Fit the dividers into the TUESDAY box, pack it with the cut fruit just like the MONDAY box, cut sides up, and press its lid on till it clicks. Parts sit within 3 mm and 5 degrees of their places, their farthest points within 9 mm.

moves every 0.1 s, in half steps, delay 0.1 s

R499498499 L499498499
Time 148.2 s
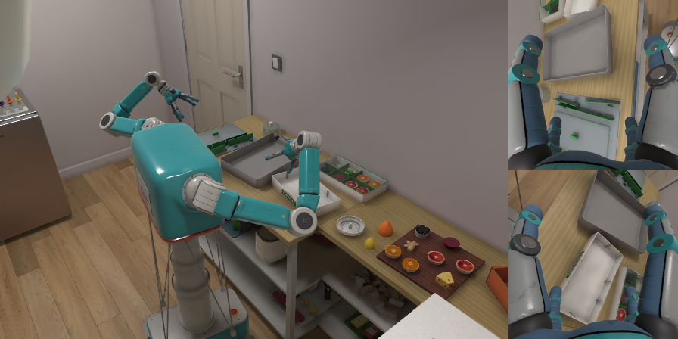C532 R522714617461564567588503548126t500427623i572500623m500572623r428500623e532729529 L413709712571567480475497403126t500573623i573500623m500427623r427500623e325719700

R500492500 L499492499e511508509
R500480500e500478494 L499480499e527522521
R499466501e500458492 L499466501e539520532
R499454499e500448492 L497454500e543506534
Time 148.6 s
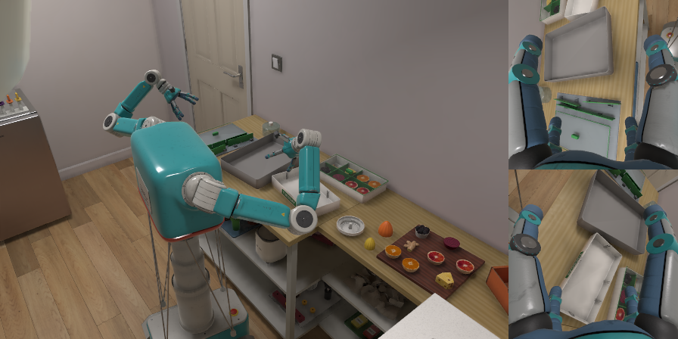C532 R522710618462564567588503548126t500427623i572500623m500572623r428500623e532724528 L413705712571567480475497403126t500573623i573500623m500427623r427500623e330722704

R499444499e502442496 L499444499e545492535
R499446499e502446496 L499446499e538482528
R500454500e499452496 L500454500e529480517
R499458499e499456496 L499456499e526478514
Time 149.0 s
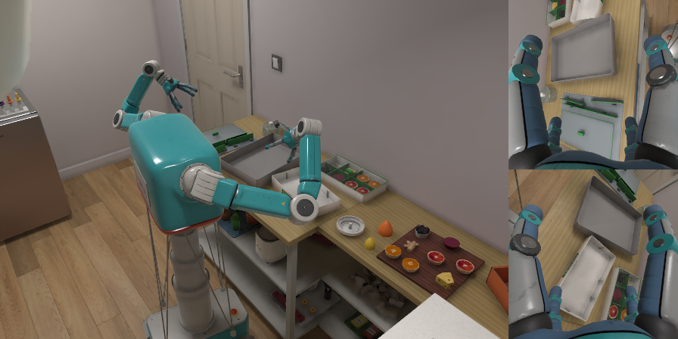C532 R522701617462564567588503548126t500427623i572500623m500572623r428500623e532715527 L413695712571567479475497403126t500573623i573500623m500427623r427500623e337720709

R499458499e499456496 L499456499e526478514
R499458499e499456496 L497456500e529478514
R500456500e499454496 L499456501e533480516
R500462500e498458494 L500462500e536484513
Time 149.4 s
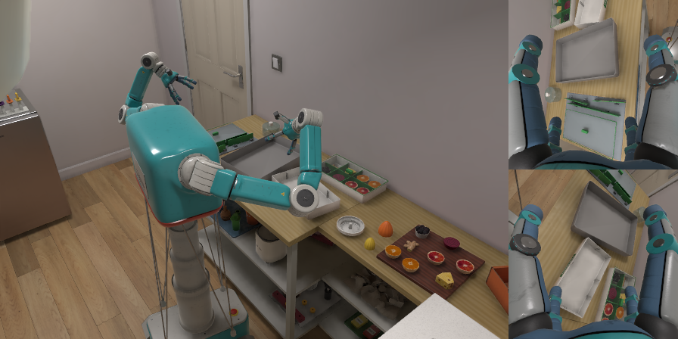C532 R522691617462564567588503548126t500427623i572500623m500572623r428500623e532702526 L413685712571567479475497403126t500573623i573500623m500427623r427500623e345713714

R500476500e496470493 L499476499e535496509
Le528506507
R497498500
hold
